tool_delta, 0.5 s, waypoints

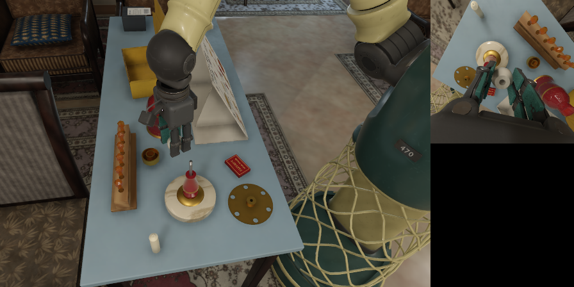R -58 512 441, 0 100 0, -55 0 83, 36. Base. Camera 747, 6 76 65, 100 -7 0

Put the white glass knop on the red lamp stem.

R497472507501500501464 B500500500
